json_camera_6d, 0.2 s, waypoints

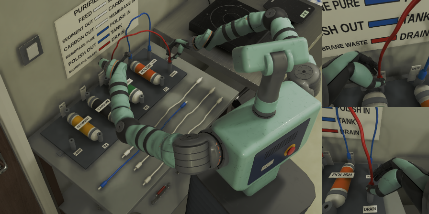R 43 -226 1841, -58 69 43, -44 -72 54, 20, tips 13 24 104, 17 56 105, 4 57 105. L -211 -176 1793, 23 5 97, 91 35 -24, 20, tips 14 -23 104, 19 -55 106, 4 -55 105. Base. Camera 1411, 2 -62 -78
{"right": {"position": [0.043, -0.226, 1.841], "rotation": [-0.684, -0.128, -0.718, -0.437, -0.716, 0.544], "gripper": 0.020, "thumb": [0.013, 0.024, 0.104], "index": [0.017, 0.056, 0.105], "middle": [0.004, 0.057, 0.105]}, "left": {"position": [-0.211, -0.176, 1.793], "rotation": [0.353, -0.935, -0.034, 0.906, 0.351, -0.237], "gripper": 0.020, "thumb": [0.014, -0.023, 0.104], "index": [0.019, -0.055, 0.106], "middle": [0.004, -0.055, 0.105]}, "base": [0.000, 0.000, 0.000]}

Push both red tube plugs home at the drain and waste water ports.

{"right": {"position": [0.043, -0.227, 1.839], "rotation": [-0.723, -0.078, -0.686, -0.446, -0.706, 0.550], "gripper": 0.013, "thumb": [0.013, 0.027, 0.104], "index": [0.018, 0.052, 0.105], "middle": [0.004, 0.053, 0.105]}, "left": {"position": [-0.211, -0.177, 1.791], "rotation": [0.376, -0.927, 0.004, 0.892, 0.361, -0.271], "gripper": 0.012, "thumb": [0.013, -0.027, 0.105], "index": [0.017, -0.050, 0.106], "middle": [0.004, -0.050, 0.105]}, "base": [0.000, 0.001, 0.000]}
